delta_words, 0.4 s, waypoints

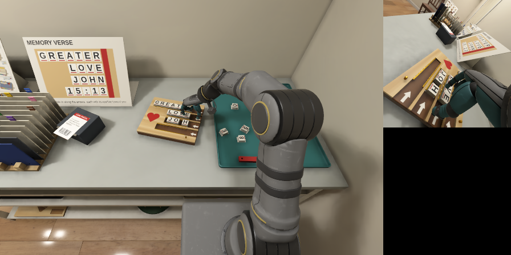R -3 559 492, 0 100 0, -94 0 33, 32, tips 13 8 105, 13 70 106, 5 36 60. Base. Head 0 53. Camera 633, 0 79 61, 100 0 0

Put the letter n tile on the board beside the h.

R right 138 up 6 away 45 cw 30 open 2t500499500i500501500m501500502 B500500500
